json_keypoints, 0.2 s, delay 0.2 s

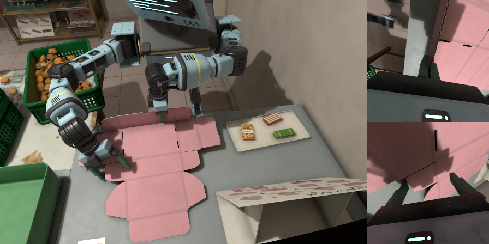R 673 -303 43, 29 42 -86, -3 90 42, 105. L 482 -110 98, 0 0 -100, 100 4 0, 3. Base. Camera 1121 -85 808, -64 6 -76, 12 99 -2
{"right": {"points": [638.1, -352.4, 147.0, 674.9, -359.1, 16.9, 670.6, -246.0, 70.0]}, "left": {"points": [482.0, -109.8, 217.6, 493.2, -109.1, 97.6, 470.7, -110.1, 97.7]}, "base": [0.0, 0.0, 0.000]}

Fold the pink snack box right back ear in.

{"right": {"points": [637.2, -331.0, 149.3, 674.0, -337.8, 19.2, 669.6, -224.7, 72.2]}, "left": {"points": [482.1, -109.0, 206.9, 492.0, -108.9, 86.9, 472.0, -109.8, 86.9]}, "base": [-0.1, -0.1, 0.000]}
